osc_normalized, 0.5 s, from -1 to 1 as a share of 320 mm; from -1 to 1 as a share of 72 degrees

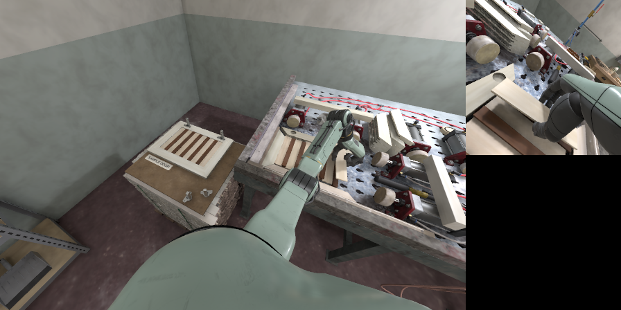R 428 -670 866, 0 0 -100, -60 -80 0, 45, tips 20 26 148, 31 89 150, 8 89 149, -13 52 68. Base. Head -15 50. Camera 104 -21 1479, 62 -17 -77, -26 -97 0

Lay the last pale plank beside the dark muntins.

[-0.162, -0.122, -0.032, 0.000, 0.001, -0.070, 0.48, 0.000, 0.000, 0.000, 0.000, 0.000, 0.000, 0.000, 0.000, 0.000, 0.000, 0.000, 0.000, 0.000, 0.000, 0.000, 0.000, 0.000]
